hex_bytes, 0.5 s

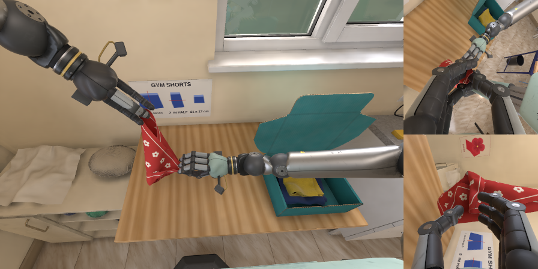R -58 503 290, -99 17 2, -17 -99 0, 25, tips 0 -21 144, 23 20 146, 0 21 146, -23 20 146. L -144 271 311, 62 79 4, 51 -36 -78, 0, tips 0 2 144, 23 1 144, 0 -12 150, -23 3 144. Base. Camera 720, 0 75 66, 100 0 0

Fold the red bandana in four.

80380188D800800800D918008138018007F08038007F28048007EA8017FD7FD7FD800800800FFF800800800800800800800800800800800800800800800
